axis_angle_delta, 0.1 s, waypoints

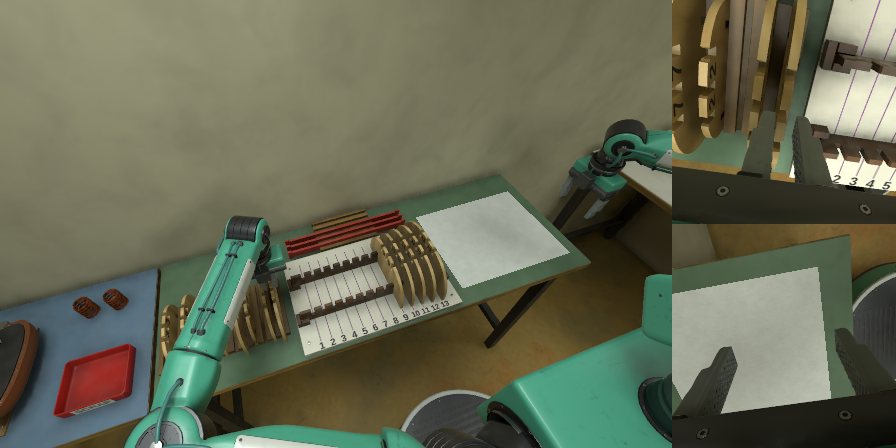R 493 -411 981, 0 0 -100, -100 1 0, 82. L 564 463 937, -1 0 -100, -1 -100 0, 16. Base. Camera 106 392 1646, 63 -17 -76, -31 -95 -5

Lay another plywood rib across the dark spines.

left position: 0.1 0.0 -2.4; rotation: 0.36 -0.85 0.38 0.7
base: 0.0 0.0 0.0
